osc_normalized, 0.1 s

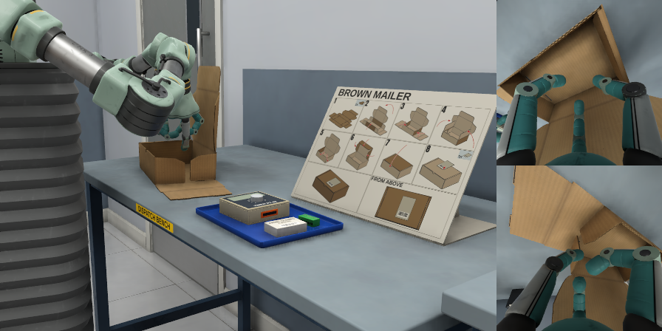R 455 -43 913, 11 27 -96, -7 96 26, 10, tips 0 0 146, 17 9 108, -16 10 108. L 454 181 929, 1 -6 -100, 0 100 -6, 48, tips 0 32 147, 28 -16 147, -27 -16 146. Base. Camera 188 -1342 1125, 32 93 -20, 95 -32 0

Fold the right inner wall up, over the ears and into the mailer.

[0.000, 0.000, 0.000, 0.000, 0.000, 0.000, 0.86, 0.000, 0.000, 0.000, 0.000, 0.000, 0.000, 0.000, 0.000, 0.000, 0.000, 0.000, 0.000, 0.000, 0.000, 0.000, 0.33, 0.000, 0.000, 0.000, 0.000, 0.000, 0.000, 0.000, 0.000, 0.000, 0.000, 0.000, 0.000]
